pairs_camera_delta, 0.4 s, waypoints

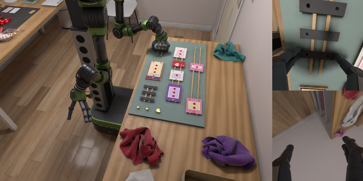R -290 140 1000, -1 100 -2, 81 -1 -59, 126, tips 0 -75 146, 12 74 147, -12 74 147. L 192 -322 1569, 4 67 74, 97 15 -18, 87, tips 0 52 146, 12 -52 146, -12 -53 146. Base. Camera 985, -4 -67 -74

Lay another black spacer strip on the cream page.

R: position x=+0 y=+0 z=+0 | L: position x=+0 y=-5 z=-5 rotation rx=+0.0 ry=+0.2 rz=-0.2 grip=-17 thumb thumb_x=+0 thumb_y=-12 thumb_z=+0 index index_x=+0 index_y=+10 index_z=+1 middle middle_x=+0 middle_y=+8 middle_z=+1
